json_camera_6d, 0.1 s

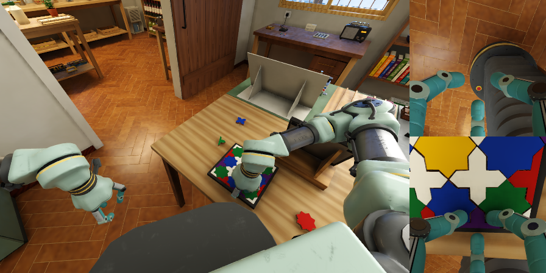R 131 194 592, -3 64 77, 33 73 -59, 27, tips 0 -23 147, 18 10 146, -18 10 146. L -295 219 501, 0 68 74, 68 -54 49, 37, tips 0 26 147, 23 -13 147, -23 -13 147. Base. Head -17 47. Camera 602, 0 -68 -74
{"right": {"position": [0.131, 0.194, 0.592], "rotation": [0.944, -0.239, 0.228, 0.329, 0.734, -0.594], "gripper": 0.027, "thumb": [0.000, -0.023, 0.147], "index": [0.018, 0.010, 0.146], "middle": [-0.018, 0.010, 0.146]}, "left": {"position": [-0.295, 0.219, 0.501], "rotation": [-0.730, -0.505, 0.461, 0.684, -0.536, 0.495], "gripper": 0.037, "thumb": [0.000, 0.026, 0.147], "index": [0.023, -0.013, 0.147], "middle": [-0.023, -0.013, 0.147]}, "base": [0.000, 0.000, 0.000], "head": [-0.301, 0.823]}

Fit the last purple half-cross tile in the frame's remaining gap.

{"right": {"position": [0.124, 0.185, 0.584], "rotation": [0.944, -0.242, 0.224, 0.329, 0.726, -0.604], "gripper": 0.036, "thumb": [0.000, -0.026, 0.147], "index": [0.023, 0.013, 0.146], "middle": [-0.023, 0.012, 0.146]}, "left": {"position": [-0.295, 0.219, 0.501], "rotation": [-0.730, -0.505, 0.461, 0.684, -0.537, 0.494], "gripper": 0.037, "thumb": [0.000, 0.026, 0.147], "index": [0.024, -0.014, 0.147], "middle": [-0.023, -0.013, 0.147]}, "base": [0.000, 0.000, 0.000], "head": [-0.300, 0.823]}
